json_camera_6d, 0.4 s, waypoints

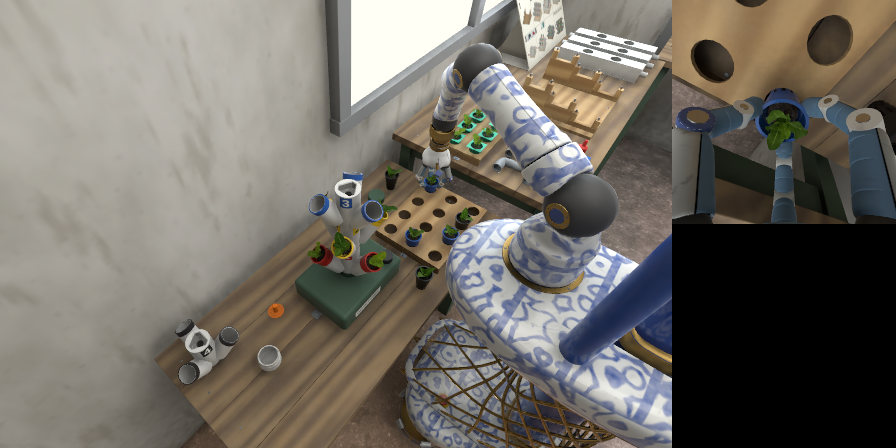R 325 -146 1301, 3 64 77, -80 -44 41, 40, tips 0 -29 146, 24 14 146, -24 14 146. Base. Camera 980, -3 -64 -77
{"arm": {"position": [0.325, -0.146, 1.301], "rotation": [-0.599, 0.627, -0.498, -0.800, -0.442, 0.407], "gripper": 0.040, "thumb": [0.000, -0.029, 0.146], "index": [0.024, 0.014, 0.146], "middle": [-0.024, 0.014, 0.146]}, "base": [0.000, 0.000, 0.000]}

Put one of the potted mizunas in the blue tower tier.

{"arm": {"position": [0.322, -0.168, 1.271], "rotation": [-0.593, 0.626, -0.506, -0.805, -0.440, 0.398], "gripper": 0.026, "thumb": [0.000, -0.021, 0.143], "index": [0.014, 0.008, 0.143], "middle": [-0.015, 0.009, 0.142]}, "base": [0.000, 0.000, 0.000]}
